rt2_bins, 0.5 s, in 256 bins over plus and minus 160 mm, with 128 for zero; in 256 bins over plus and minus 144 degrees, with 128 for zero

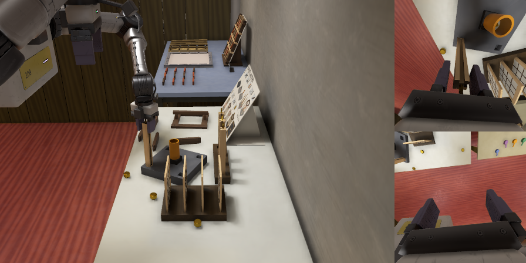R 319 -227 643, 0 0 -100, 9 -100 0, 94. L 338 272 212, 0 -1 -100, 89 -45 0, 39. Base. Camera 576 -1031 854, -3 89 -45, 100 2 -2

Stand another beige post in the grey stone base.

0 128 128 128 128 128 128 0 129 128 163 128 128 128 149 128 128 128
